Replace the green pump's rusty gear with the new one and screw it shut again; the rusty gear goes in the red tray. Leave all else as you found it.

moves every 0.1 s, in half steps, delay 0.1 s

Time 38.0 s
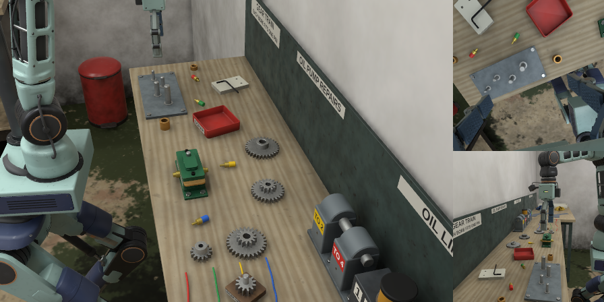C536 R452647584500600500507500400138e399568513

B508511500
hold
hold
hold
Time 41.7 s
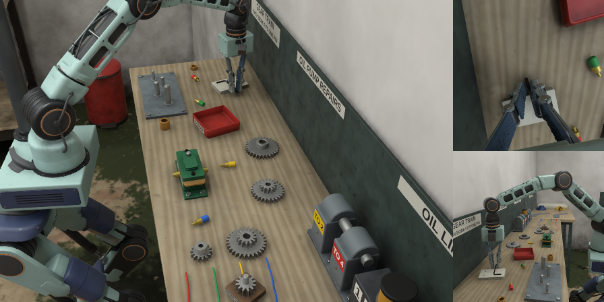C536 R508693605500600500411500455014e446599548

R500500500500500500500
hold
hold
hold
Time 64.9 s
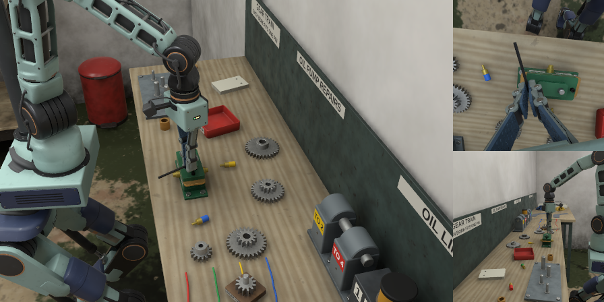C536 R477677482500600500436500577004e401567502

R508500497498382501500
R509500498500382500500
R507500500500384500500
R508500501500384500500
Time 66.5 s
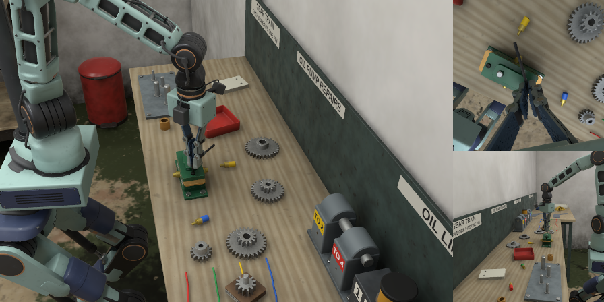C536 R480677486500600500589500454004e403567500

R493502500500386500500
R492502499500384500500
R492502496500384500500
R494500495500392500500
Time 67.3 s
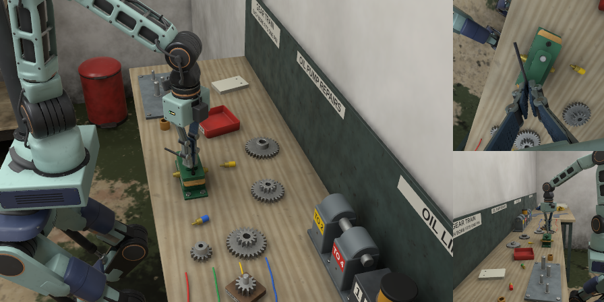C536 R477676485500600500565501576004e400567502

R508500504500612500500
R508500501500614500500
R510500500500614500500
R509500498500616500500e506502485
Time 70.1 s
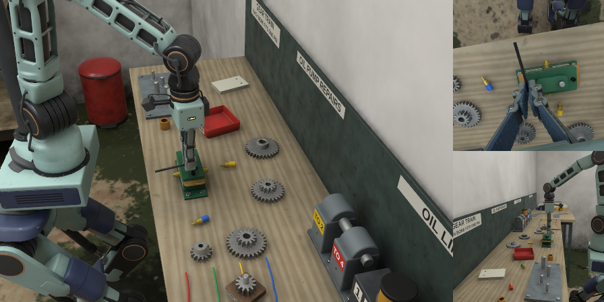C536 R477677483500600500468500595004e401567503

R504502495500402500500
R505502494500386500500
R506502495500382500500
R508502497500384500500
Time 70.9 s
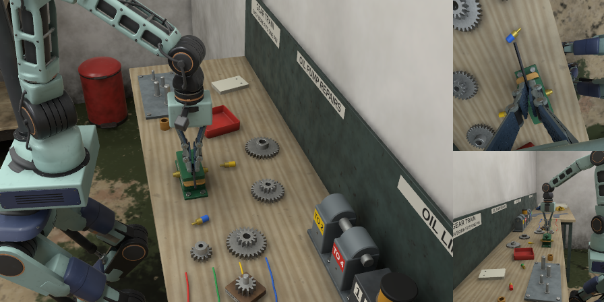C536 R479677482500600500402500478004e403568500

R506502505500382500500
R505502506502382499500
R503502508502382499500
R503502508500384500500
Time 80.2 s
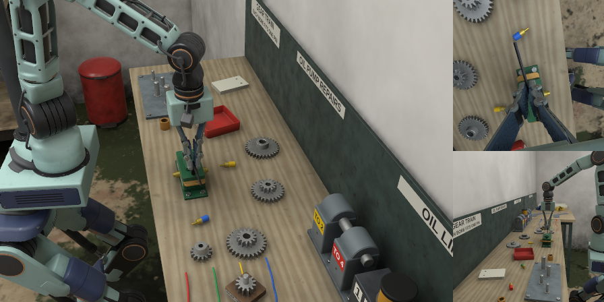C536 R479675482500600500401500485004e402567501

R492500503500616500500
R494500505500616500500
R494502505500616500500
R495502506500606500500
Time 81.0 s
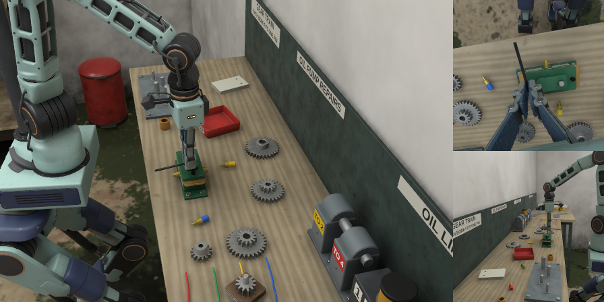C536 R477676483500600500468500595004e400567503

hold
R502502496500452500500
R504500495500402500500
R505500494500384500500
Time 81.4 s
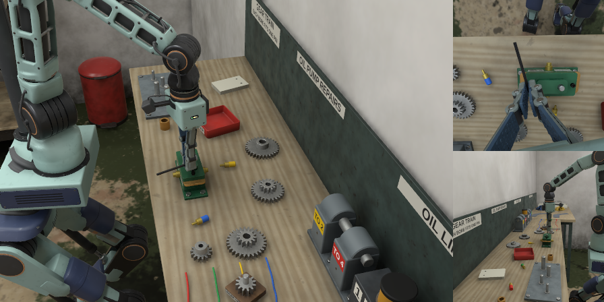C536 R477677483500600500445500584004e401567503

R506500495500384500500
R508500497500384500500
R509500498500384500500
R508500501500382500500
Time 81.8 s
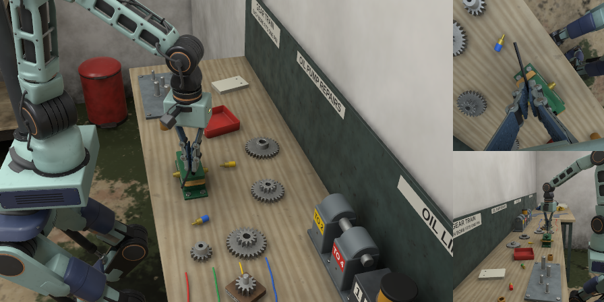C536 R479677481500600500401500510004e402567501

R508500501499384498500
R508500504499382498500
R506502505500384500500
R505502506500386500500
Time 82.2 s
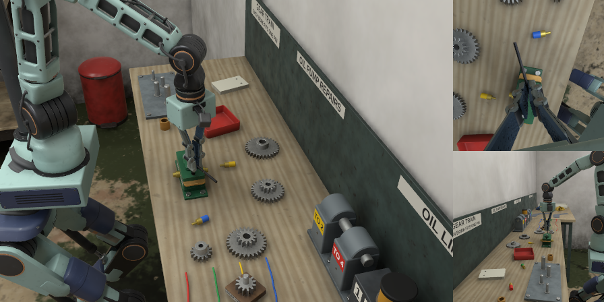C536 R481676482500600500430500429004e403568501

R505502506500384500500
R503500508500384500500e498500491
R500500507500384500500
R498500507502384499500
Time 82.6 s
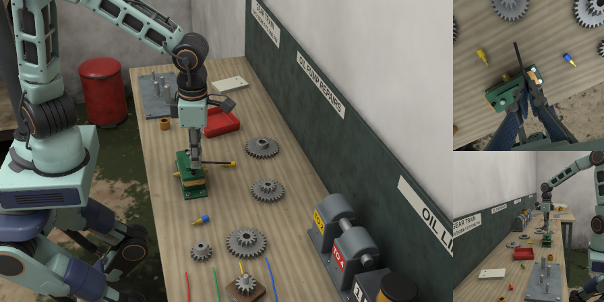C536 R481676484500600500510500400004e404568499

R496502508500382500500
R495502506500384500500
R494502505500384500500
R492502503500384500500
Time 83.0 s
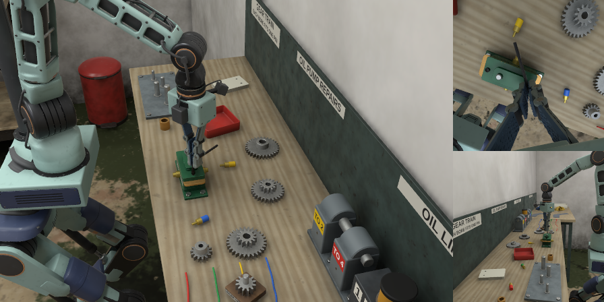C536 R480676485500600500584500445004e403567500

R492502503500384500500
R493502500500384500500
R492502499500384500500
R492502496500384500500
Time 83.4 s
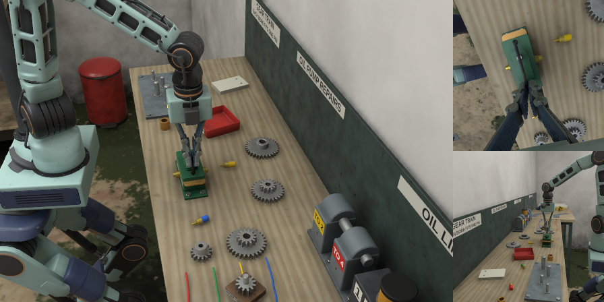C536 R478676486500600500595500530004e402567501

R494500495500392500500
R496494498500440500500
R500488500500496500500
R502490503500554500500
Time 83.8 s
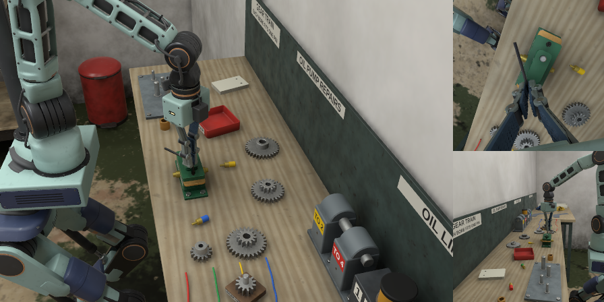C536 R477676485500600500563500578004e400567502

R506496505500596500500
R508500504500610500500
R508500501500612500500
R509500498500614500500
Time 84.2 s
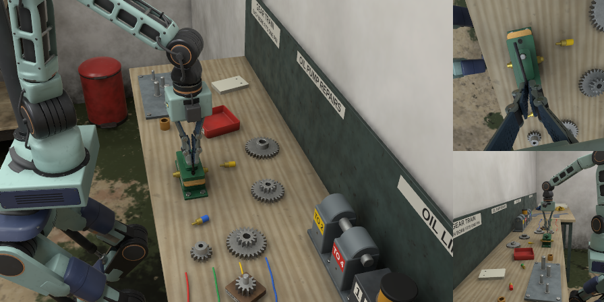C536 R479675486500600500598500518004e401567503

R509500498500614500500
R508500497500616500500
R506500495500614500500
R505500494500614500500e505502486
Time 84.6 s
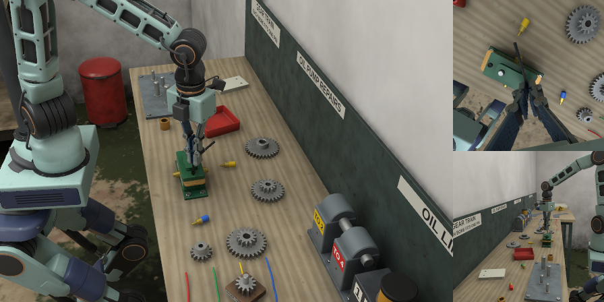C536 R481675485500600500577500436004e402567501

R504500492500616500500
R502502489502616499500
R500502493502616499500
R498500494501614502500
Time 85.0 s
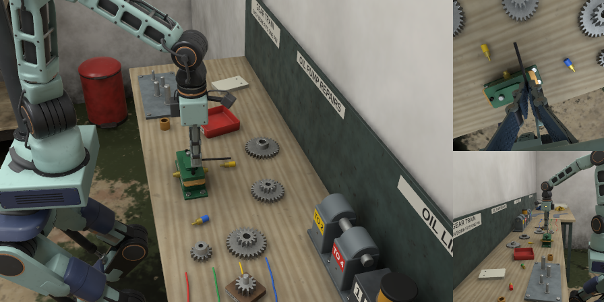C536 R481675483501600500500500400004e403567500

R497500492500614500500
R495500494500614500500
R494500495500614500500
R494500495500614500500
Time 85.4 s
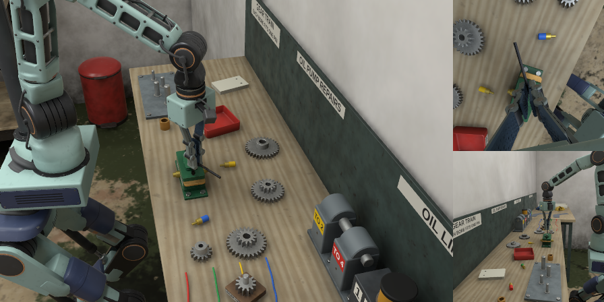C536 R480675482500600500423500436004e403567500

R492500496500616500500
R490500500500616500500
R491500502500616500500
R492500503500616500500
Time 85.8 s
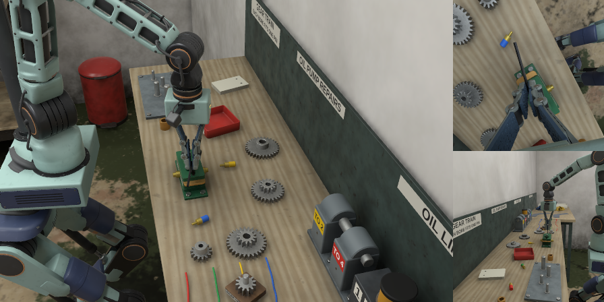C536 R478675482500600500402500518004e402567502

R494500505500614500500
R495500506500614500500
R495502506500608500500
R496506505500566500500
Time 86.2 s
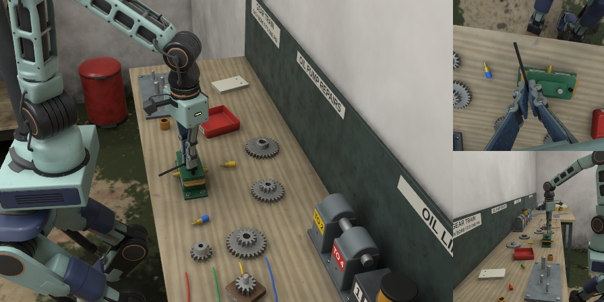C536 R477675483500600500450500587004e400567503

R500510503
hold
R500504500501500502500
hold
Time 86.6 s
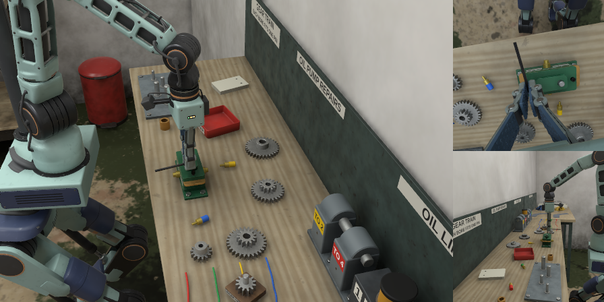C536 R477676483500600500468500595004e401567503

hold
R500502497500454500500
R504502495500408500500
R505502494500392500500
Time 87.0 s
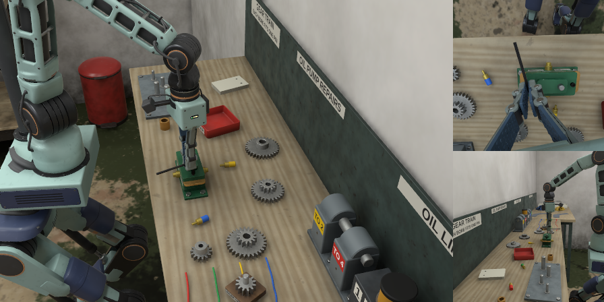C536 R477676483500600500447500585004e401567503

R506502495500390500500
R508502497500392500500
R508502497500390500500
R507502500500390500500
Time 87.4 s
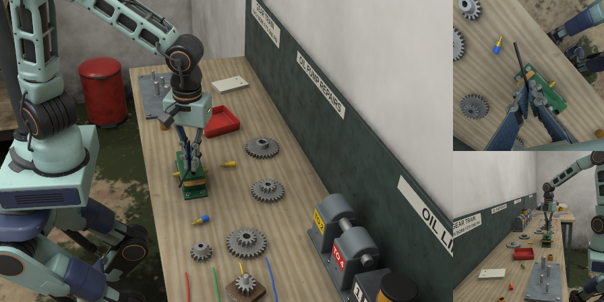C536 R479676482500600500402500518004e402567502

R508502501500390500500e503502488
R507502502500392500500
R507502502500390500500
R506502505500390500500
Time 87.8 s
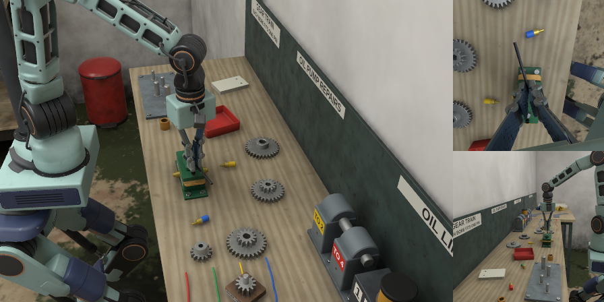C536 R480676482500600500420500440004e403568500

R505502506500392500500
R503502508500392500500
R502502509500390500500
R500502507500390500500
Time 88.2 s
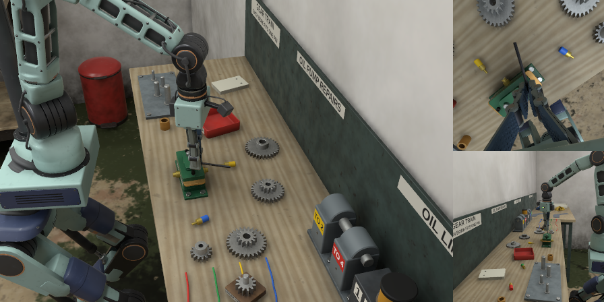C536 R481676483500600500490500400004e404568499

R499500508500398500500
hold
R500498500500496500500
R502498499500510500500
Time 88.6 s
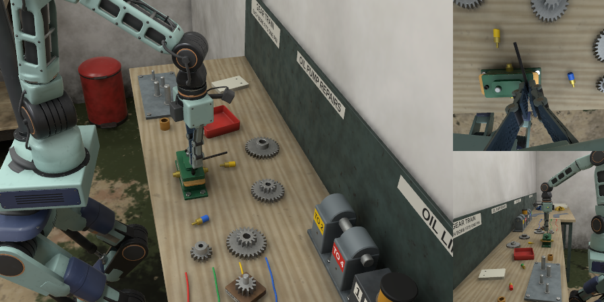C536 R481676485500600500543500410004e403568500

hold
R500500500
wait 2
Re497500490
hold
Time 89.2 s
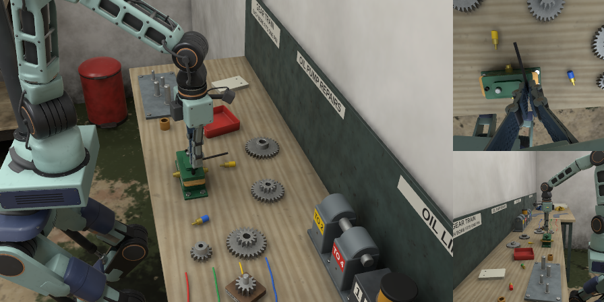C536 R481676484500600500540500408004e403568500

Re496500485
hold
Re497502482
hold
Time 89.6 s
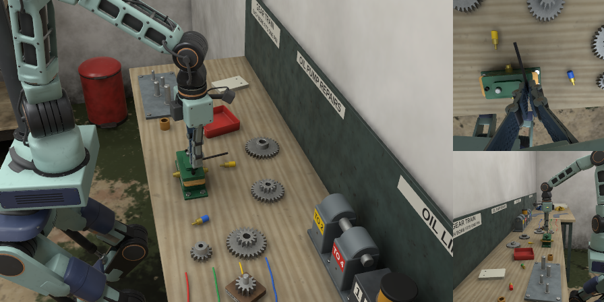C536 R481676484500600500540500408004e403568497

R499498498500506500500e495502484
R501482502500536500500e492498503
R500468503500570500500e489494528
R496470511500594500500e488494537
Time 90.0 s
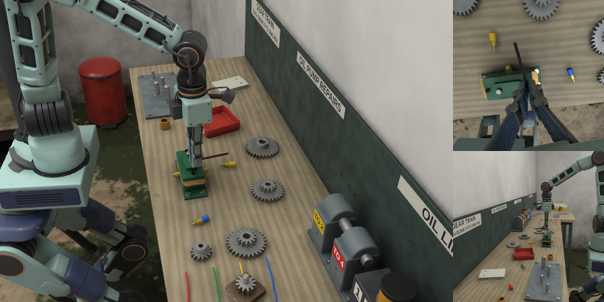C536 R481674484500600500529500404004e402568495

R492482516500608500500
R490492520500614500500
R490498523502614499500
R488500521502616499500
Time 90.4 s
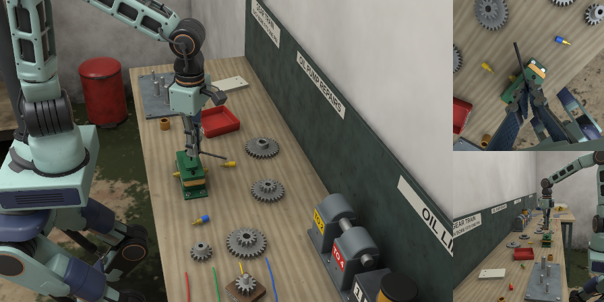C536 R480670488500600499453500412004e399567503

R486502521501618502500
R485500524501616502500
R485500524500616500500e489500538
R485500526500616500500e489502548
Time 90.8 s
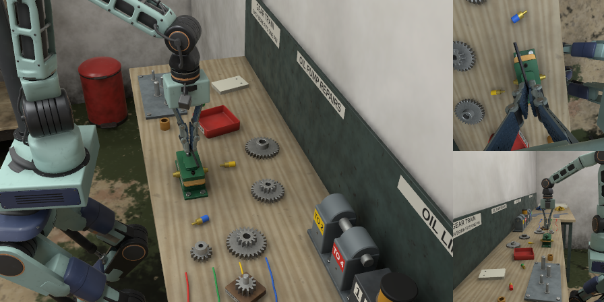C536 R477670493500600500402500482004e397567509

R486500528500616500500
R485500534500614500500e491508562
R485500536501610502500e497514582
R489500538501602502500e502522599
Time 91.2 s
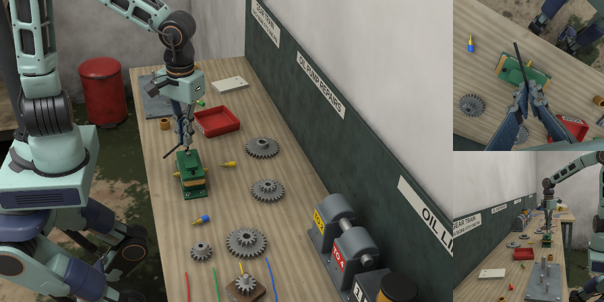C536 R474670499500600500423500564004e394568522

R490502537500590500500
R494502525500556500500
hold
R500500500
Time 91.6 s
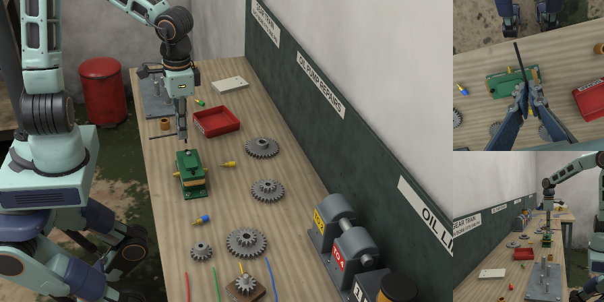C536 R471670507500600500476501597004e395573540

hold
R500500500500500500500
R500508500
R501518502
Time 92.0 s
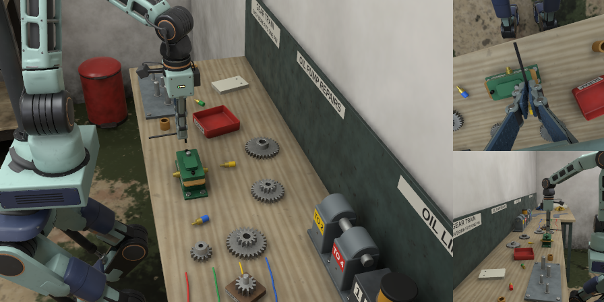C536 R471670507500600500477500597004e395572540

R501524502498500501500
R502526499
R499520498
R497512500
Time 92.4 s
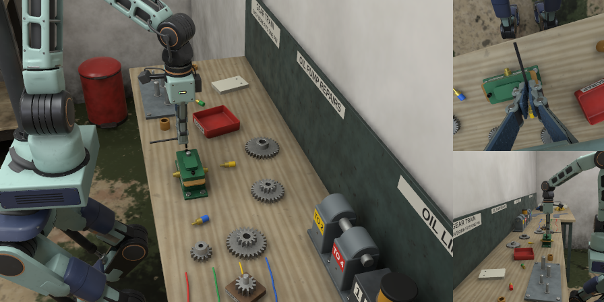C536 R472675507499600500478500597004e397572539

R498508501
R500508500
R500506500
hold
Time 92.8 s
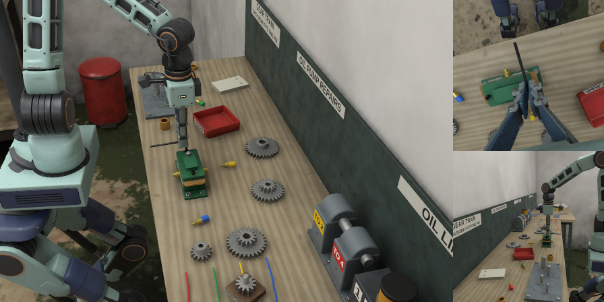C536 R472677507500600500478500597004e397572538

hold
R500502497500452500500
R502502493502404499500
R504500495503386500500
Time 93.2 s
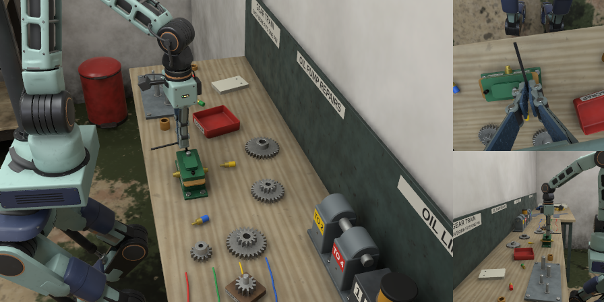C536 R472677506500600499455501589004e397571535

R505500494501386502500
R505500496501388502500
R506500498503386500500
R507500500502388499500
